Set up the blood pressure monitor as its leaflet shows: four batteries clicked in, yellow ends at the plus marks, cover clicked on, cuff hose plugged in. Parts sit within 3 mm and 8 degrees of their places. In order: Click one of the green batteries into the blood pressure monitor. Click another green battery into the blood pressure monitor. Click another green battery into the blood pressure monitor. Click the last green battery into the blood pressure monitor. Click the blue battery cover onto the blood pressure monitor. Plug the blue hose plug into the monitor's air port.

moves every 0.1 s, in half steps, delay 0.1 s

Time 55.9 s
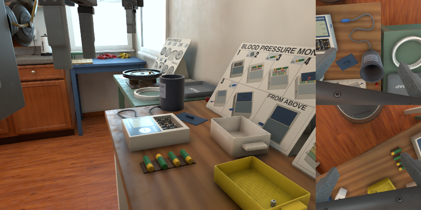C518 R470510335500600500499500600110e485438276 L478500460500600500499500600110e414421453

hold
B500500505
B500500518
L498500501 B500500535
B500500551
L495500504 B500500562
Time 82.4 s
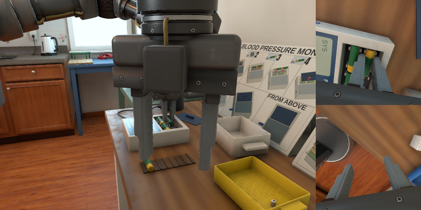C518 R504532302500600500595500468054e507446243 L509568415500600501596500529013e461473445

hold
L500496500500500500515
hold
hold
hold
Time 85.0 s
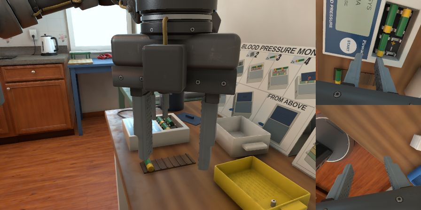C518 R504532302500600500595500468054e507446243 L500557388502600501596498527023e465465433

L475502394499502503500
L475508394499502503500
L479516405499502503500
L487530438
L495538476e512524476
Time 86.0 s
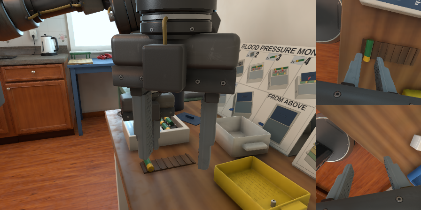C518 R504532302500600500595500468054e507446243 L494563363500600500597500526023e473470415

L501516502500498500500
L499530503500494500500
L497536503
L498536501500496500500
L500532500
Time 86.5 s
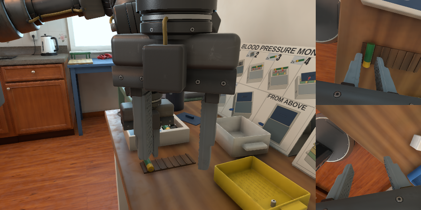C518 R504532302500600500595500468054e507446243 L494569364500600501596500528023e474474415

L498528501
L498516501
hold
L500500500
L500500500500500500477
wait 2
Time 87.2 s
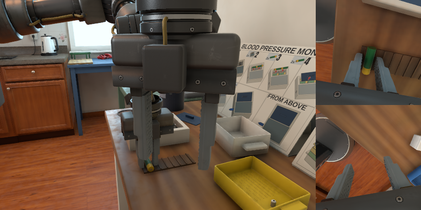C518 R504532302500600500595500468054e507446243 L494574364500600501596500529023e475479415

hold
hold
hold
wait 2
L504478509
L509452518500502500500
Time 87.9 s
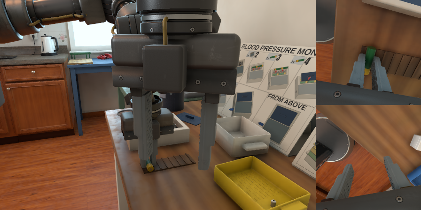C518 R504532302500600500595500468054e507446243 L494574364500600501596500529013e475479415

L515426533500514500500
L520416542500530500500e473430531
L522434547500560500500e474436527
L521464545501588502500e480458520
L520488542501602502500e484472515
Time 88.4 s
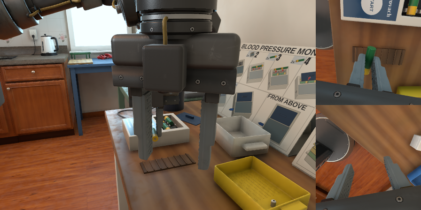C518 R504532302500600500595500468054e507446243 L498558372500600500600500506013e470465421

L519498540500604500500e487478511
L518502536499604498500e489480511
L518502536499606498500e490482508
L518502536500604500500e491484505
L516502537500604500500e491482504
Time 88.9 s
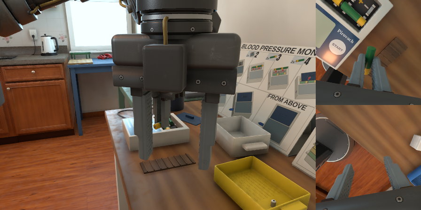C518 R504532302500600500595500468054e507446243 L503556382500600500564500423013e467459424

L518502536500606500500
L518500536500606500500
L515502535500604500500e494494507
L518502536499604498500e494500513
L516502537500606500500e496508519
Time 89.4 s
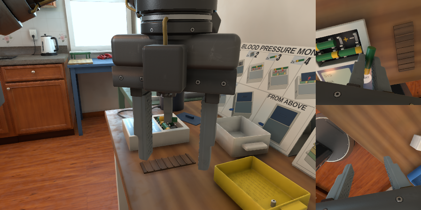C518 R504532302500600500595500468054e507446243 L508557392500600500474500403013e465455425

L518502536500604500500e499514520
L515506533500594500500e501518519
L512510527500580500500e503522518
L509520518500556500500e506524511
L506526511500532500500
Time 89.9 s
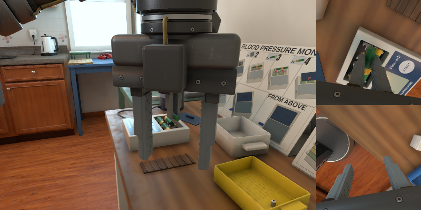C518 R504532302500600500595500468054e507446243 L512558401500600499409500458013e464459430

L501520504500516500500
hold
L498500501
hold
hold
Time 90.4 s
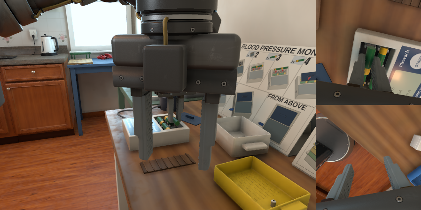C518 R504532302500600500595500468054e507446243 L513562402500600499404500472013e465462431

hold
L502506499
L502512499
L502518499
L499522498
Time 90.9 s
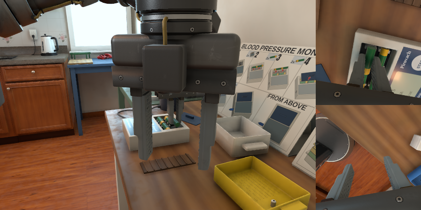C518 R504532302500600500595500468054e507446243 L513564402500600499404500472013e466463431

L499526498
L500524500e505524507
L500514500e503518507
hold
hold
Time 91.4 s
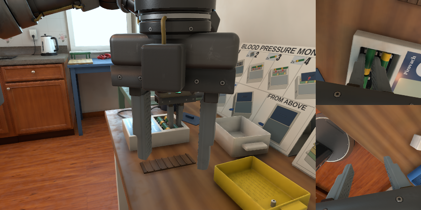C518 R504532302500600500595500468054e507446243 L513568402500600500404500472013e467467431

hold
hold
L500502500
L500496500
L500494500
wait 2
